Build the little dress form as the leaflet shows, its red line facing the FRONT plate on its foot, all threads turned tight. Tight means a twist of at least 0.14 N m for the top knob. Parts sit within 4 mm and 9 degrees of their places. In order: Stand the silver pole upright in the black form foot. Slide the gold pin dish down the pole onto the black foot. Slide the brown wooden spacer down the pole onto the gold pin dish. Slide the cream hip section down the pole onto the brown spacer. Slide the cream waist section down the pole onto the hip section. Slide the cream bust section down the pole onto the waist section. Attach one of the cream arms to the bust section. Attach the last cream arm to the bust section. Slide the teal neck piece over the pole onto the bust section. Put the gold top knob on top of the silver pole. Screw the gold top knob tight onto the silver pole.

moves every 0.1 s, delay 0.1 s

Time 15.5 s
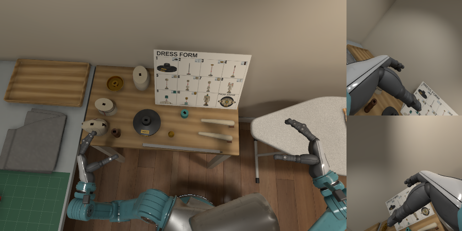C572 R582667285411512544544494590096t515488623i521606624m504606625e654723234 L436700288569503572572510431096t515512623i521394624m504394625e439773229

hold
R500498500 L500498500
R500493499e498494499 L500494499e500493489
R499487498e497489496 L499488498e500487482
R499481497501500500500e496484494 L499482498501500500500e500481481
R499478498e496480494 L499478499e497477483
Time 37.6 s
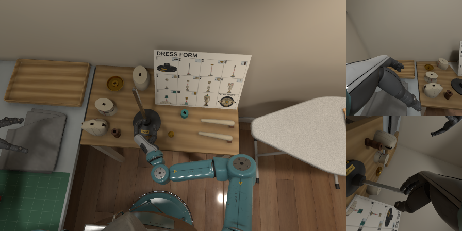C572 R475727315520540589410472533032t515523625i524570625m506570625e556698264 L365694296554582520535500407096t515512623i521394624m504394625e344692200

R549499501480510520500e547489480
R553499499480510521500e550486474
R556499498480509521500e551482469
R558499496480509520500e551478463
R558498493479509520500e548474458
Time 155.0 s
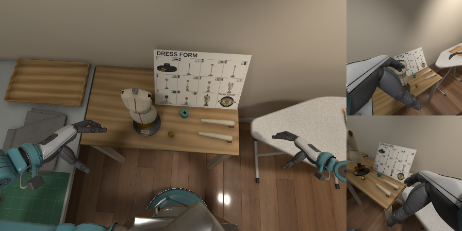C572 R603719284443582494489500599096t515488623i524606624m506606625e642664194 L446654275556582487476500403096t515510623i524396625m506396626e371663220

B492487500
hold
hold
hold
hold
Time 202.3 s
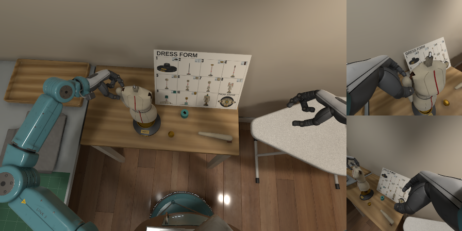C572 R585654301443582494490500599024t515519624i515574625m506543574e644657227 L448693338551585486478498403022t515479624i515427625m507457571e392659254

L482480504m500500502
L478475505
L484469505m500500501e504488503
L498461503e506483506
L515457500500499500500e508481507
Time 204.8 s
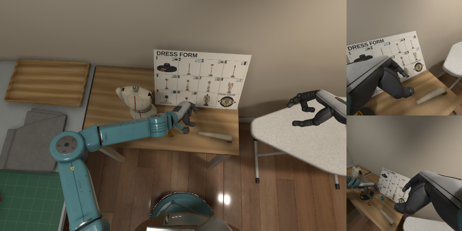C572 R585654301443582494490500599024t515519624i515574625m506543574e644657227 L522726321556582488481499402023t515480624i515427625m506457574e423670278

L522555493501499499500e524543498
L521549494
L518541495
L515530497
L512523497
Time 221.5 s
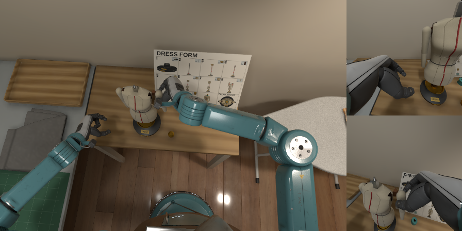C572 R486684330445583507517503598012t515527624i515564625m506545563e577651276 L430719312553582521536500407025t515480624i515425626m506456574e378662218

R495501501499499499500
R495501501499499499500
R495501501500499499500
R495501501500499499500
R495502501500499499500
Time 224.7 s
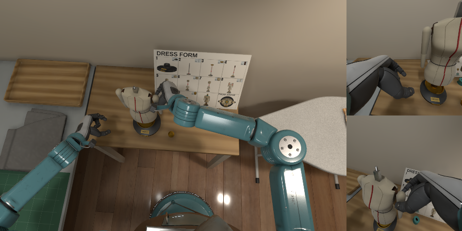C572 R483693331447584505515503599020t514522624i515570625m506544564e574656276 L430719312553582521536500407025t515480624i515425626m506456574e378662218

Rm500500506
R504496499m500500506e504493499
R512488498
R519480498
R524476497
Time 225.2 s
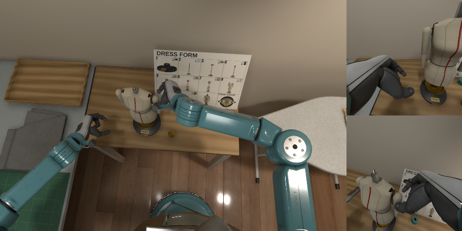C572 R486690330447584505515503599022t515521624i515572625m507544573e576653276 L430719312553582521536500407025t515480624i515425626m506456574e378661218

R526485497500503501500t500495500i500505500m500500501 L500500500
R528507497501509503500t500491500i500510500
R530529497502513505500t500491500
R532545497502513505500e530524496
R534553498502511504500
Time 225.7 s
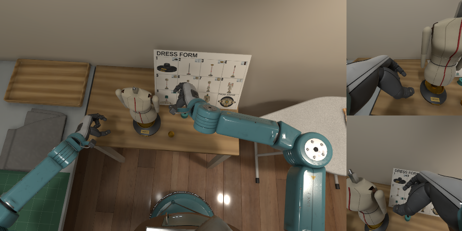C572 R501692329444581514528502596034t515513624i515581626m506544574e589654275 L430719312554582521536500407025t515480624i515425626m506456574e378661218

R533555498502510504500
R531556498502509504500
R530557499502509503500e518536490
R528558501502509503500e513535489
R525559502502509503500e509537488
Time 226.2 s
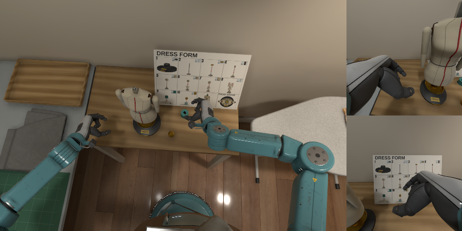C572 R517721329442577527544501590036t515511624i515582625m506544574e602672270 L430719312553582521536500407025t515480624i515425626m506456574e378661218

R520559503503510503500e501540488
R513559506503511503500e492540490
R505552508503510503500e484537492
R497542510503508502500e480536491
R491530511502505502500e478530492
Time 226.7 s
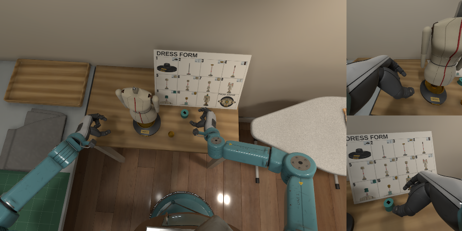C572 R524750332444572541559500581036t515511624i515582625m506544574e601692265 L430719312553582521536500407025t515480624i515425626m506456574e378661218

R489522510
R491513508
R495506504
hold
hold
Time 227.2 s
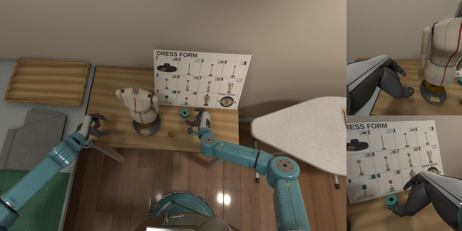C572 R520759336444571543561500579036t515511624i515582625m506544574e592701263 L430719312553582521536500407025t515480624i515425626m506456574e378661218

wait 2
R495507504t500503500i500499500
R489514508t500507500i500495500m500500499
R486516510t500503500i500498500m499500500e477514496
R487515510t500503500i500497500e478513496
R489515508t501507499i501493499m500500498
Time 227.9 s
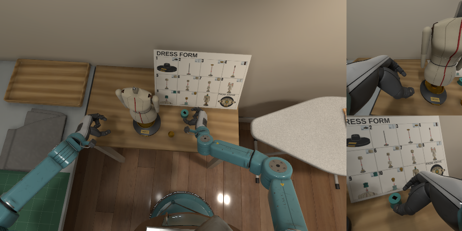C572 R517763339444571543561500579030t515516624i515579626m506544574e586704262 L430719312553582521536500407025t515480624i515425626m506456574e378661218

R490513507t500504500i500495500m501500500
R494507505t500508500i500491500
Rt500499500i500498500m500500501
Rt500505499i500494499m500500499
Rt501510498i501490498m500500497
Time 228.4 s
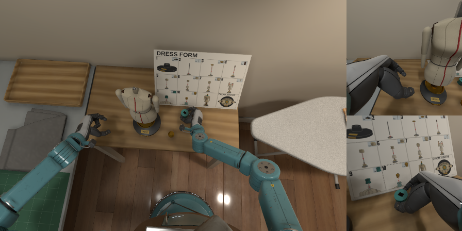C572 R513768342444571543561500579020t515522624i515572625m507543574e578707262 L430719312553582521536500407025t515480624i515425626m506456574e378661218

R500501500t501514498i501488498
Ri501489498m500500497
Ri501488498m500500497
R500495500i501488497m500500497
R500485500m500500497
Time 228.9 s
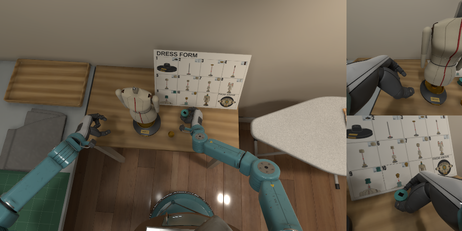C572 R513768342444571543561500579017t516524624i515570625m507544570e578707262 L430719312553582521536500407025t515480624i515425626m506456574e378661218

R500473501500499500500
R499464501500498500500m500500497e515482510
R498456502500496500500e517477512
R496451503500494500500e517474512
R496448503500493500500t500513497m500501498e516473511
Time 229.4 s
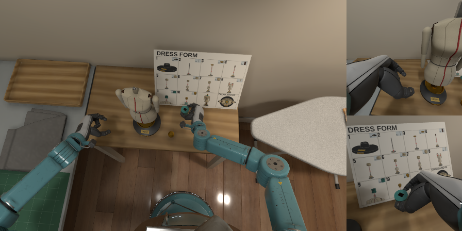C572 R512754342443571542559500581018t515524624i515569625m507544566e584701265 L430719312553582521536500407025t515480624i515425626m506456574e378661218

R494447503500493500500e513471511
R493448502500493500500e510470510
R491448502500492500500e507470510
R489447501499492500500e504470509
R488448501499493500500e501470508
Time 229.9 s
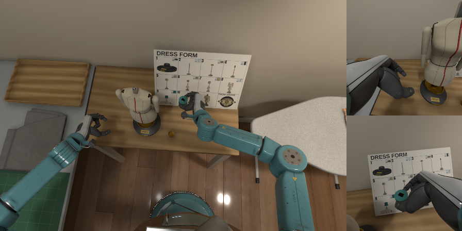C572 R509726343438571534548499588018t515524624i515569625m507545564e591686271 L430719312553582521536500407025t515480624i515425626m506456574e378661218

R487448501500493501500e499470507
R484450499500492501500e496471506
R482450498500492500500e493471506
R481450498500492500500e490471505
R479451497500492500500e488472504
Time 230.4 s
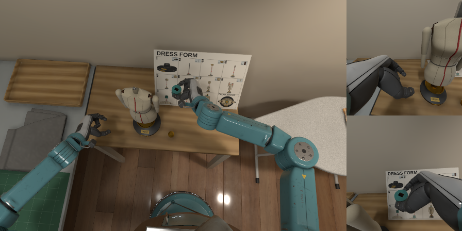C572 R501699342434571525536500593018t515524624i515569625m507545564e590670274 L430719312553582521536500407025t515480624i515425626m506456574e378661218

R477452496500492500500e485473503
R474454495500492500500e481475502
R473455495500492500500e478474501
R471457493500492500500
R468459491500491501500
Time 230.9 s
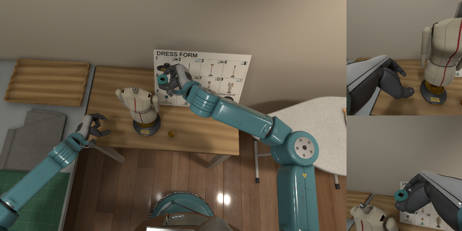C572 R489674340431571515522500598018t515524624i515569625m507545564e581656276 L430719312553582521536500407025t515480624i515425626m506456574e378661218

R464464490500489501500
R461471489500488500500e468476495
R464485490500488500500e473478493 Le500501501
R473502493501489501500e482490496
R485515496500492501500e492499499
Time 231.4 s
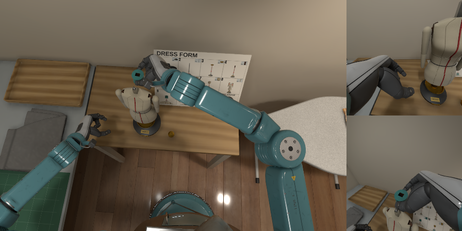C572 R470658334429571501502501600018t515524624i515569625m507545564e565644274 L430719312553582521536500407025t515480624i515425626m506456574e378661218

R495520498e501503501
R499516499
R500508500
hold
hold
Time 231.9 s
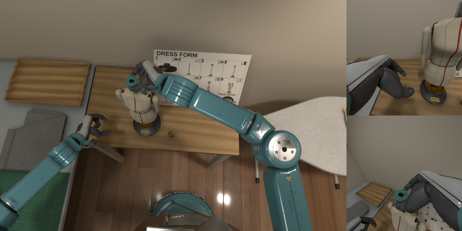C572 R466665333429570496495501600018t515524624i515569625m507545564e564645274 L430719312553582521536500407025t515480624i515425626m506456574e378661218

hold
R500501500
R500504500
R500506500
R500506500
R499505500
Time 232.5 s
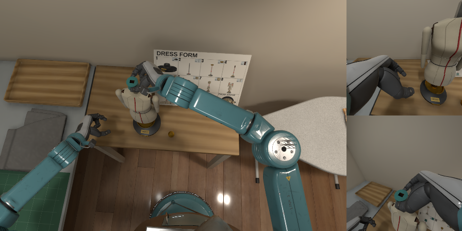C572 R466667333429570496495501600018t515524624i515569625m507545564e564646274 L430719312553582521536500407025t515480624i515425626m506456574e378661218

R500505500
R500506500
R500506500499500500500
R500506500
R500506500
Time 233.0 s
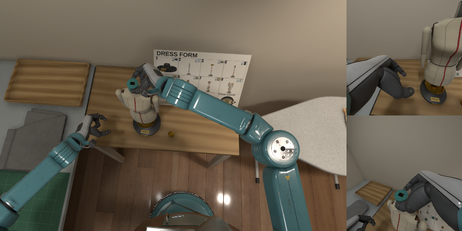C572 R466670333429570495495502600018t515524624i515569625m507545564e564648275 L430719312553582521536500407025t515480624i515425626m506456574e378661218

R500506500
R500506500
R500506500
R500505500
R501504500
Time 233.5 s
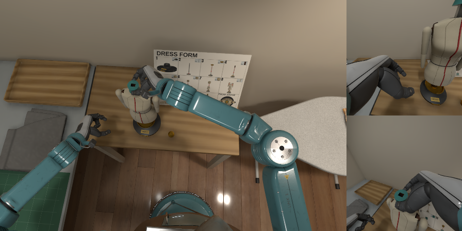C572 R466673333429570495495502600018t515524624i515569625m507545564e565649275 L430719312553582521536500407025t515480624i515425626m506456574e378661218

hold
R500501500
hold
hold
R500506499
R499511498501499500500
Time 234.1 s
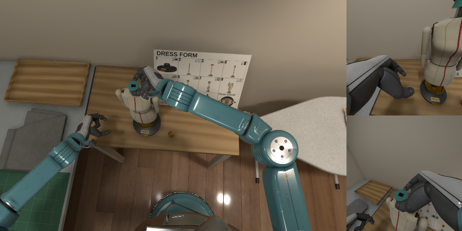C572 R466674333429570495495502600018t515524624i515569625m507545564e565650275 L430719312553582521536500407025t515480624i515425626m506456574e378661218

R499512498
R499510498
hold
hold
R500500500500500499500
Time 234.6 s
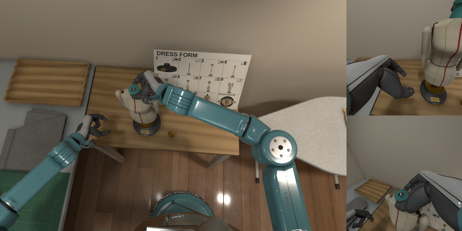C572 R465679332429570495494501600018t515524624i515569625m507545564e566653276 L430719312553582521536500407025t515480624i515425626m506456574e378661218

Re499495499
hold
hold
hold
Lt500501500i500499500m500500501
Lt500508501i501491501m499500511
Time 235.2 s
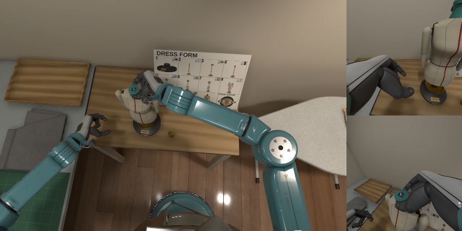C572 R465679332429571495494501600018t515524624i515569625m507545564e566651275 L430719312553582521536500407025t515480624i515425626m506456574e378661218

Lt500519502i503480501m498486535
Lt500525500i507474499m497457548
Lt501523498i504480498m499442539
Lt500515497i506487498m502456518
Lm503472502
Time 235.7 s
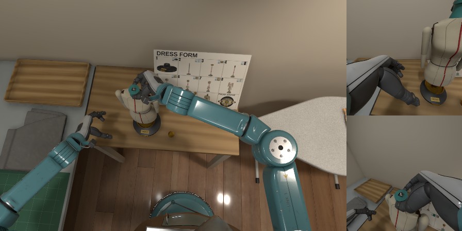C572 R465679332429571495494501600018t515524624i515569625m507545564e566651275 L430719312553582521536500407087t515507625i520398625m504412625e378661218

Lt500504499m502488499
hold
hold
Rt500506499i501494499 L505510498500502501500t500495501i500506500m500507500
Rt501500500i500499500 L512521495499505503500t500489501i500511500m500512500
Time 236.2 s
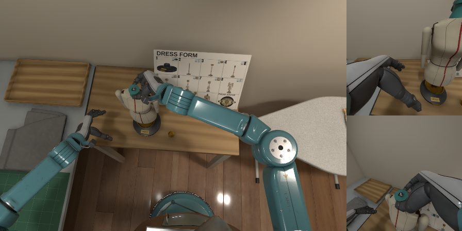C572 R465679332429571495494501600018t515524624i515569625m507545564e566651275 L430719312553582521536500407096t515512623i524396625m506394625e378661218

Rt500499500i500501500 L520532491498508506500t500488501i500512500m500512500
Rt500498500i500502500 L526538488498509508500t500487500i500511500m500512500
Rt500498500i500502500 L534542483497511509500t500488500i500513500m500512500
R501499500t500497500i500503500 L540541481497513510500t500487500i500513500m500512500
R507493501t500492500i500508500m500499504 L547534480498515512500t500493500i501500500m500507500
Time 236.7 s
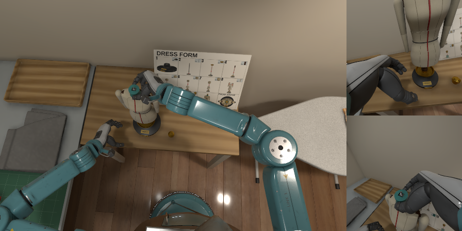C572 R465679332430571495494501600022t515521624i515572625m507545564e565651275 L443738305545589509520500402065t515494624i523415625m506413625e379670225

R515485501t500490500i500509500m500499507 L553526481499516513500t500494500i500501500m500502500e515532530
R522478502m500499507 L559513486500517514500t500499500i500503500m500502500
R525476502i500504500m500500506 L562502495500518515500t500496500i500505500m500504500
R526475502m500500504 L562495507501518515500t500499500i500501500m500501500
R526475501 L559491517502518514500t500491499i500503500m500504499e547519555
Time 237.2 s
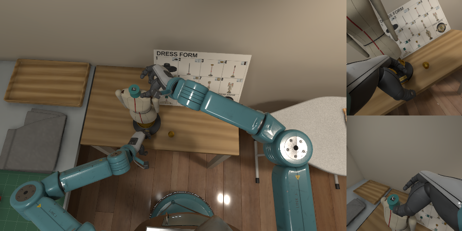C572 R475669333429571495494501600036t515511624i515581625m507543572e573648275 L472747298523597498490500401052t515487624i524421625m506420625e390687242

R529475500 L553494528502517513500t500499500i500501500m500502500
R533475499500500499500 L545500535503515512500t500496500i500503500m500503500
R541478495500499498500m499500501e534488492 L532510532503512509500t500502500i500501500m500500501
R550480491500499497500 L519517525503508505500
R555484487500499497500 L508521513502504502500t500502500
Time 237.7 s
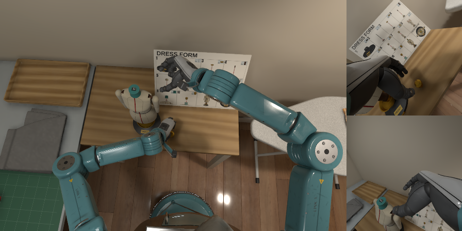C572 R493657332431572495494501600037t515511624i515582625m506543574e586642273 L494748313501600499464500407046t515483624i524423625m506422625e414693266

R557489485500499497500 L502520504i500499500
R558492484500499497500e548500479 L500513501500500500500
R558495482500499497500e547502476
R558497481500499497500e544504474 L500500500
R558498481500499497500e542505471
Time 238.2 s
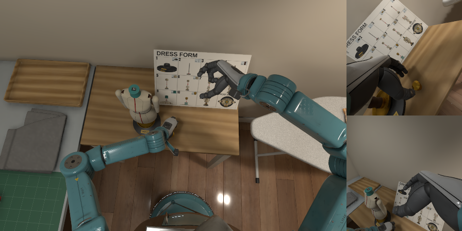C572 R523652323434575495493500600037t515511624i515582625m506543574e611642263 L495754315500600500462500408048t515484624i524422625m506422626e417697266

R558501481500499497500
R558501480500498496500
R557502480
R557502480499499497500
R558502480500499497500
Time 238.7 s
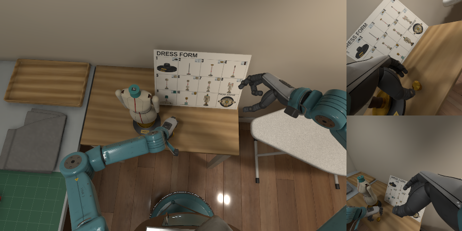C572 R554653312438579495491500600037t515511624i515582625m506543574e632646246 L495754315500600500462500408048t515484624i524422625m506422626e417697266

R557502480500499497500
R552502482500499497500
R545501484500499497500
R535501488
R525501492e505500485
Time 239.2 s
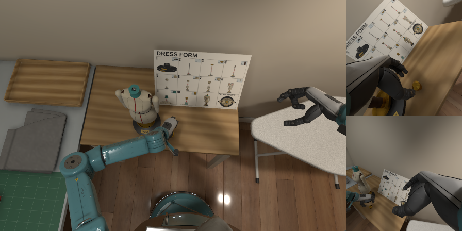C572 R581653303442582495490499599037t515511624i515582625m506543574e643652229 L495754315500600500462500408048t515484624i524422625m506422626e417697266

R513501496499500499500
hold
hold
hold
hold
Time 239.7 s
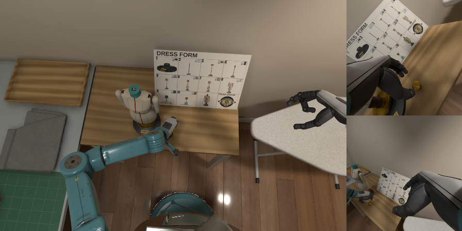C572 R585654301443582494490500599037t515511624i515582625m506543574e645653224 L495754315500600500462500408048t515484624i524422625m506422626e417697266

L500507500t500499500i500501500m500501499
L500515500t500494500i500503500m500504499
L500519500t500498500i500502500m500503500
L500518500t500496500i500502500m500502500
L501517500t501490498i500506499m500505499e503504499
